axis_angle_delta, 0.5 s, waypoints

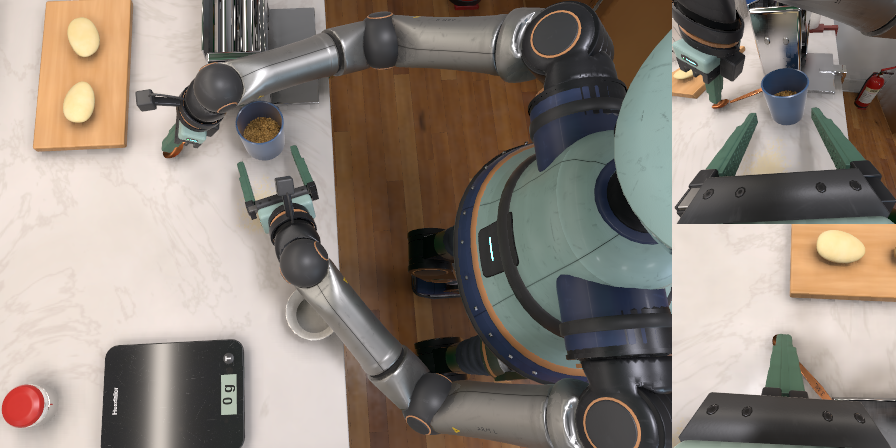R 639 -242 28, 53 -1 -85, -5 -100 -2, 0. L 463 -187 64, 24 -86 -46, -96 -27 0, 80. Camera 381 171 962, -2 -26 -96, -100 5 1

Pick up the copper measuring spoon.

right position: 0.0 0.0 -1.0
left position: 0.0 0.0 0.0; rotation: -0.63 -0.75 0.21 0.5
